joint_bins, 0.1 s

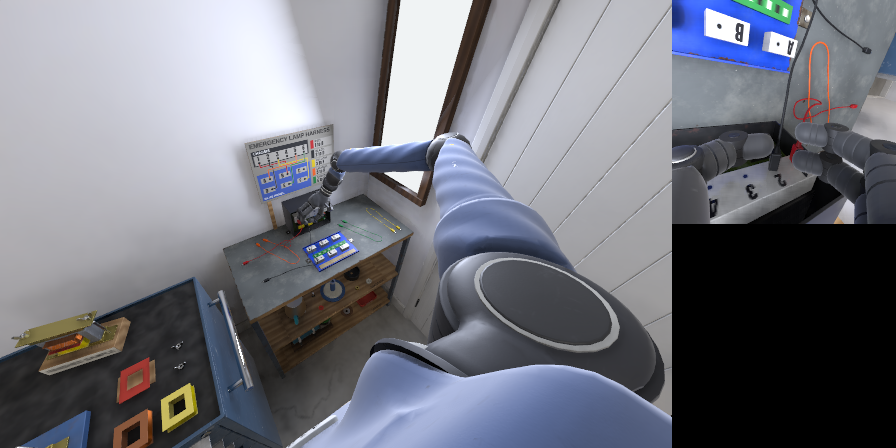R joints 80 61 -101 75 -49 29 21, 848 -504 910, 19 54 -82, -3 84 55, 19, tips 0 -22 159, 15 20 160, -15 20 160. Torso joints 819. Base. Head -41 41. Camera 117 -64 1642, 56 -49 -66, -66 -75 0

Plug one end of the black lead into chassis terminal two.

131 134 128 134 124 126 129 69 128 130 128 128 128 128 128 128 128 128 128 128 128 128 128
